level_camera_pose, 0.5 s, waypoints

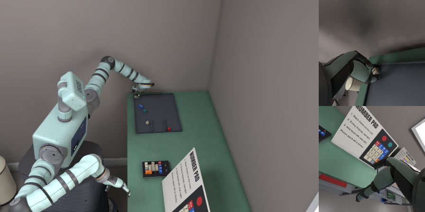R -150 1107 751, 0 100 0, 98 0 -21, 81, tips 13 -10 103, 18 89 104, 3 90 105. L -132 1312 1708, -4 100 4, 75 6 -65, 11, tips 12 -23 105, 13 -56 106, 5 -37 62. Camera 1331, 2 63 77, 100 -3 0
R463777438500600500598500479081t500500500i500500500m500500500 L467828677496600504575506435011t500500500i500500500m500500500

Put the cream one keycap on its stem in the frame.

L467828677496600504575506435000t500493499i500506500
